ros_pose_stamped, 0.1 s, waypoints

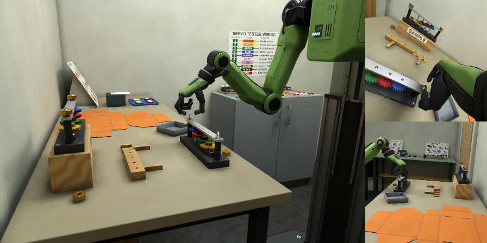R 497 -193 98, 0 0 -100, 99 -15 0, 15, tips 17 25 107, 17 68 108, 7 43 74, -10 40 66. Base. Camera 841 676 312, -33 -91 -24, -94 34 0
pose: {position: {x: 0.4969, y: -0.1931, z: 0.0981}, orientation: {x: 0.759, y: 0.651, z: 0.000, w: 0.000}}
gripper: {position: 0.0154}
thumb: {thumb_x: 0.0174, thumb_y: 0.0252, thumb_z: 0.1068}
index: {index_x: 0.0171, index_y: 0.0681, index_z: 0.1077}
middle: {middle_x: 0.0066, middle_y: 0.0432, middle_z: 0.0740}
ring: {ring_x: -0.0100, ring_y: 0.0404, ring_z: 0.0657}
base: {forward: 0.0000, left: 0.0000, turn_left: 0.000}

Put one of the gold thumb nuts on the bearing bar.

pose: {position: {x: 0.4974, y: -0.1932, z: 0.1031}, orientation: {x: 0.757, y: 0.653, z: 0.001, w: -0.001}}
gripper: {position: 0.0160}
thumb: {thumb_x: 0.0172, thumb_y: 0.0257, thumb_z: 0.1068}
index: {index_x: 0.0178, index_y: 0.0668, index_z: 0.1067}
middle: {middle_x: 0.0066, middle_y: 0.0440, middle_z: 0.0732}
ring: {ring_x: -0.0100, ring_y: 0.0404, ring_z: 0.0658}
